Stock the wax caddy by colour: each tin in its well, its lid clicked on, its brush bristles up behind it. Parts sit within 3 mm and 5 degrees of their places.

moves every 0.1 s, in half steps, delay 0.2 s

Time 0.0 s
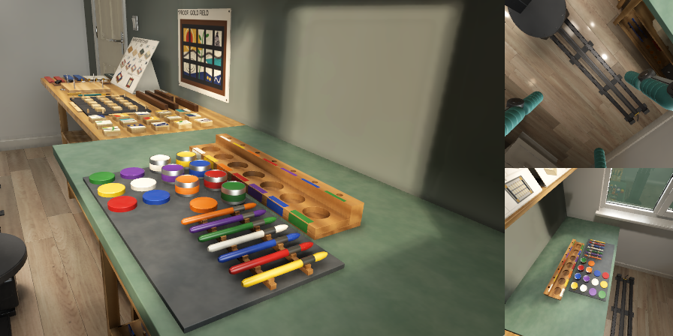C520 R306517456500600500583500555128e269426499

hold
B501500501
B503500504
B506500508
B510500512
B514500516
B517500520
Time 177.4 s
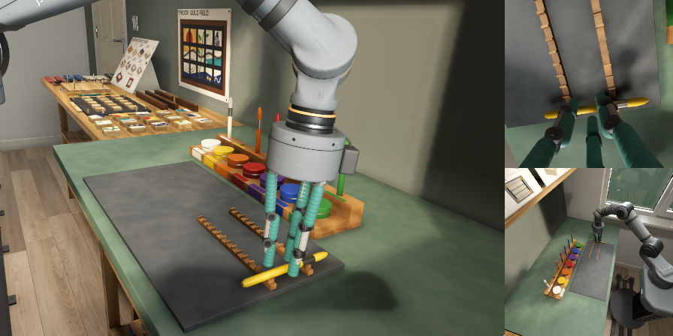C520 R513580373492600495544508589030e469476375

hold
R500500500500500500470
hold
hold
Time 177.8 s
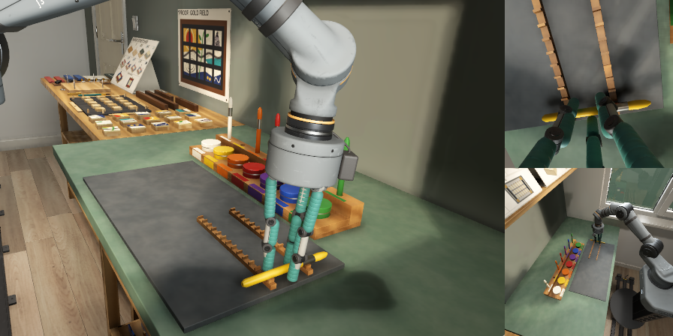C520 R513581373492600495544508589030e470477375

hold
hold
hold
R500498500
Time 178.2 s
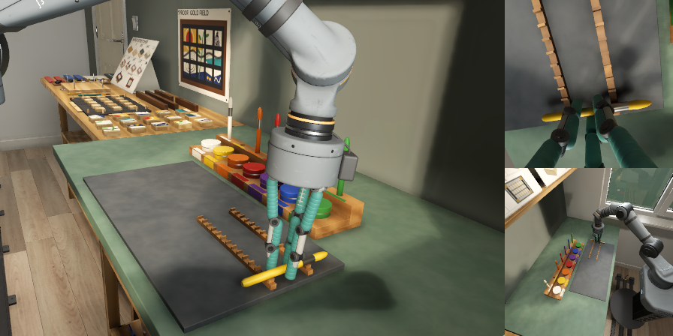C520 R513582373492600495544508589020e470477375

R500486500
R499470502
R497454510500498496500
R494444527501494494500
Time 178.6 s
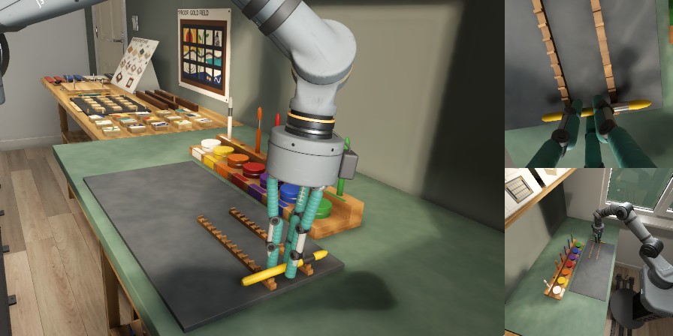C520 R513580373492600495544508589019e469476375

R485450556503488495500e466462520
R476462583504482493500
R472474594504480493500
R473478602506480494500
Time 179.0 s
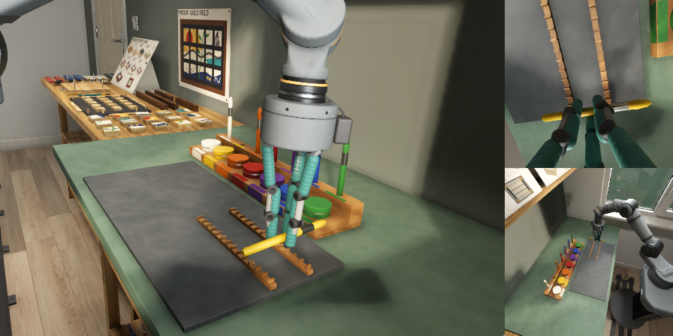C520 R512570379496600496540505591019e463468377

R472484603508480493500
R472488603512482491500
R472490603514486487500
R472490603518490485500
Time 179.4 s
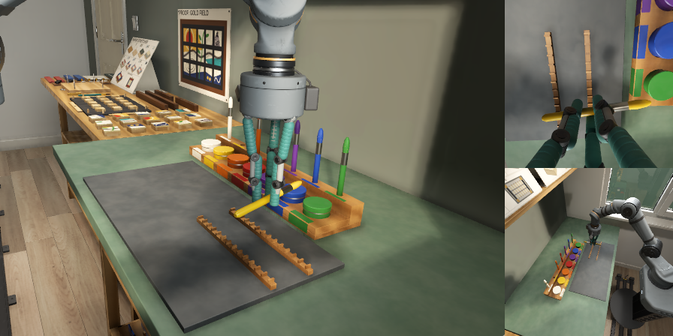C520 R506565401503600499526500597019e456461387

R472488606521494482500
R472486606524498482500
R472488603525500480500
R473488604527502481500
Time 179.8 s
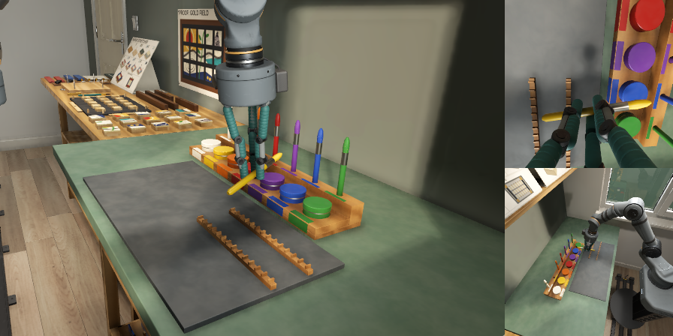C520 R501562424515598512517486598019e447456394

R473486604528506479500
R475488601528508479500
R477488597529508477500
R477488597529508477500
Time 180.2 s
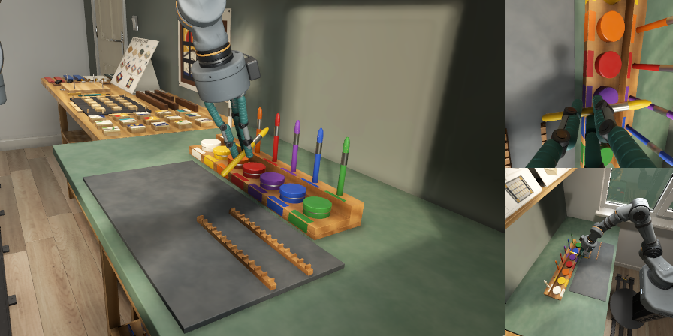C520 R495560447530591529515466593019e439452399

R481488595527510476500e482498577
R485488592525508475500
R489488593524508474500
R490488591524506474500
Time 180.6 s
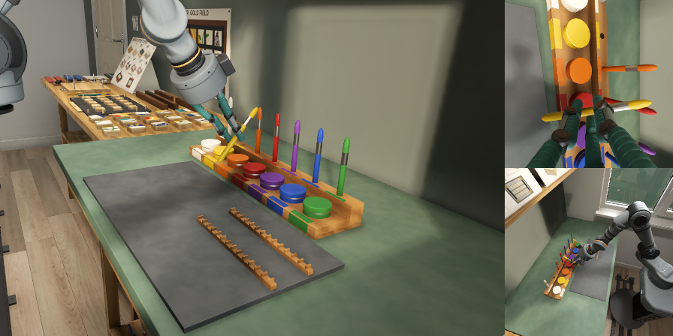C520 R490557468547576544513444582019e435451412

R491490582525506473500
R491492573524508470500
R494492559522508469500
R498492549520508468500
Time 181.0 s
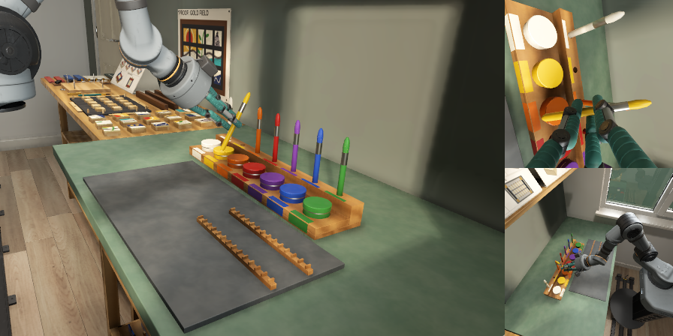C520 R488555487562557553505429571019e431458429

R504494541519508470500
R510498540521510471500
R515498538522510473500
R520500534521508475500
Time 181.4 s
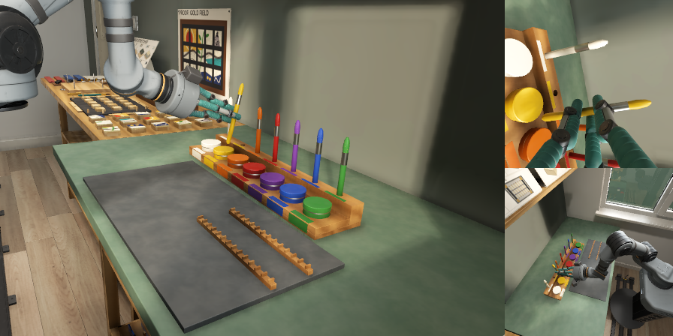C520 R488553497575536556493421561019e427471445

R522502526516506484500
R520502518509504492500
R511502509
R503500502
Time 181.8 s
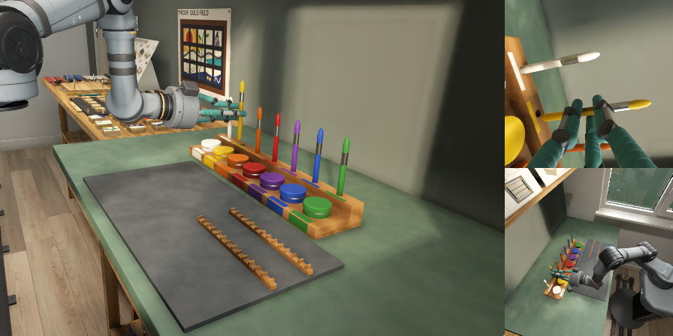C520 R492553506584511554480415549019e426487454

hold
hold
R502514501
R501526503499500502500
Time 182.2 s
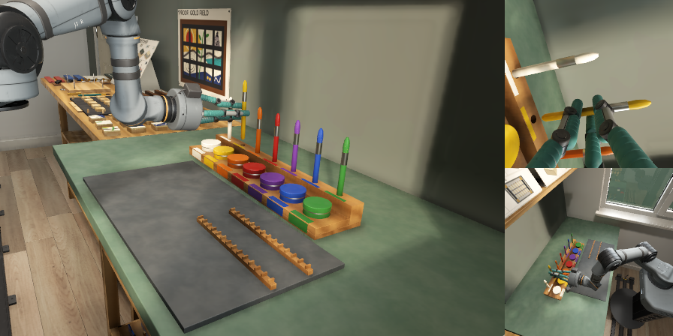C520 R494553507584510553479414548019e427489454

R501528503
R500526500
R500528500
R500534500
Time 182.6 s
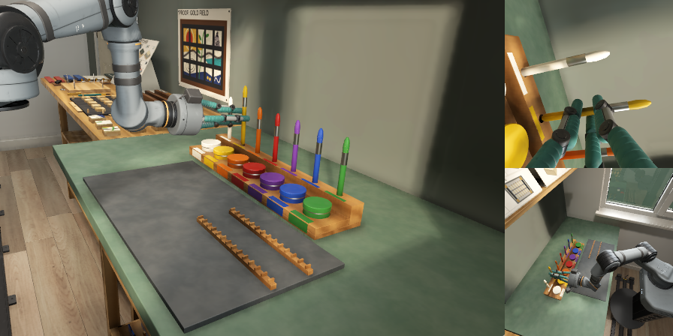C520 R494557507584510553480415548019e427492455

R500534500
R500530500
R500520500
R498512499
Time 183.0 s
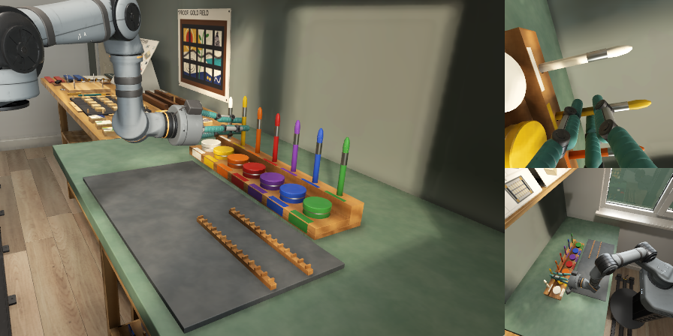C520 R494563507584510553480415548019e428499457

R500506500
R500502500
hold
hold
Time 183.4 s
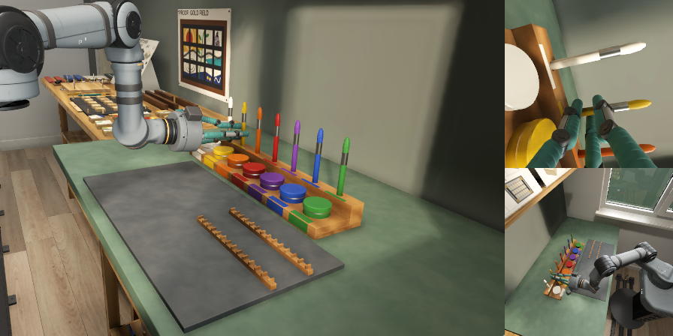C520 R494567507584510553480415548019e428502457

hold
R500502500500500500511
hold
hold
hold
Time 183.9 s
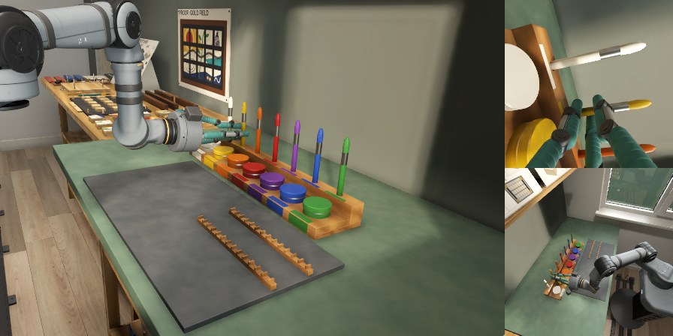C520 R494567507584510553480415548022e428502457

R498498499
R489498491
R477496485
R464486475
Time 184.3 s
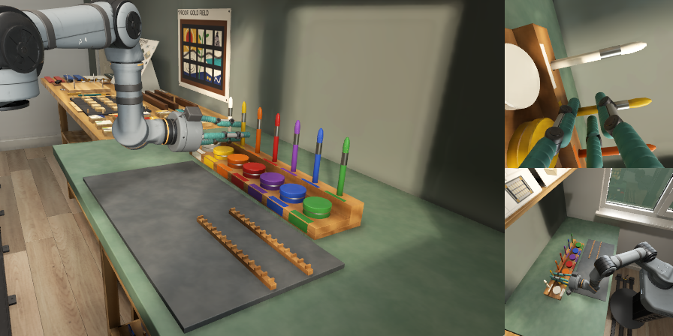C520 R493567507584510553480415548030e428502457

R455470470500500500540
R458442472
R467416477
R475406484
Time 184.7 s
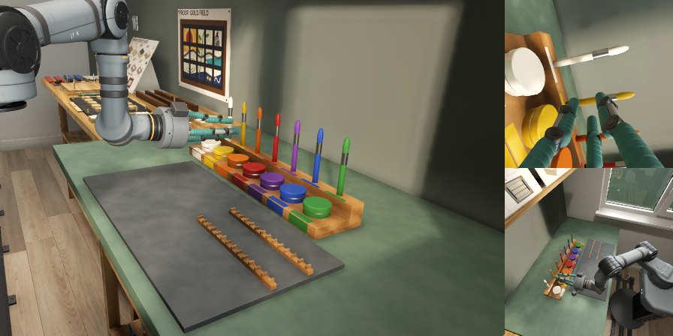C520 R485562501583511554480415548032e422498456

R482410487
R490432494
R495458497
R497480501
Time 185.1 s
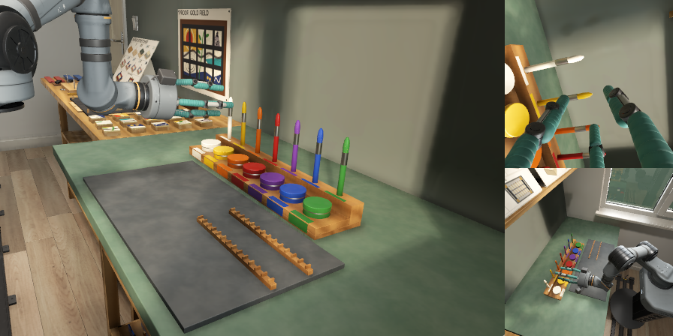C520 R480543498583511554480415548065e416479449

hold
R500500500
hold
hold
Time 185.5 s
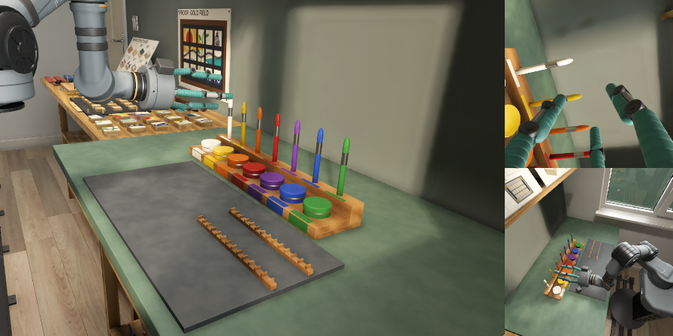C520 R479540498584511554480415548070e415474447

hold
hold
hold
hold
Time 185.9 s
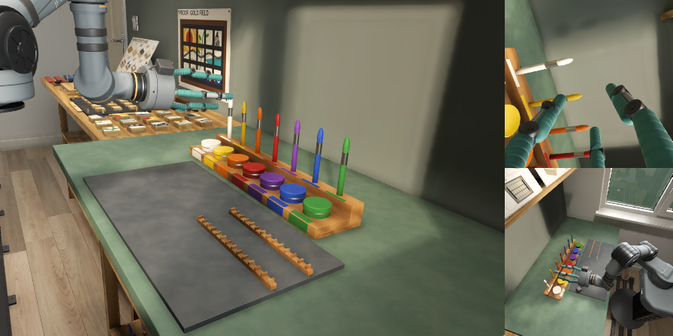C520 R479540498584511554480415548070e415474447

hold
hold
hold
hold
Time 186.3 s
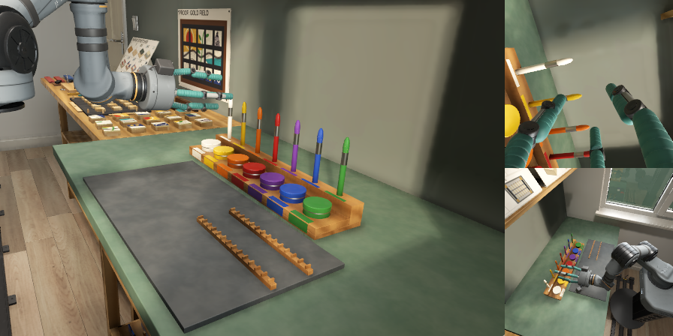C520 R479540498584511554480415548070e415474447

done
